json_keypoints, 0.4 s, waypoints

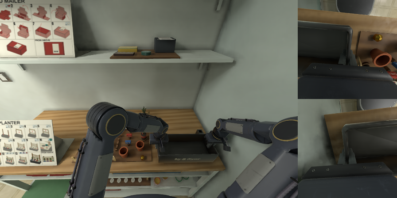R 415 -419 65, 4 0 -100, 0 100 0, 8. L 414 -67 66, 3 0 -100, 0 100 0, 8. Base. Camera 63 -4 719, 81 -1 -59, -1 -100 0
{"right": {"points": [411.0, -419.2, 185.3, 415.4, -432.9, 65.3, 415.4, -404.9, 65.4]}, "left": {"points": [410.9, -67.3, 185.7, 414.2, -52.9, 65.8, 414.3, -80.9, 65.7]}, "base": [0.0, 0.0, 0.000]}

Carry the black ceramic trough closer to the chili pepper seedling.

{"right": {"points": [410.0, -416.2, 191.5, 414.5, -426.7, 71.6, 414.5, -406.7, 71.6]}, "left": {"points": [410.5, -66.0, 190.2, 415.1, -55.6, 70.3, 415.1, -75.9, 70.2]}}
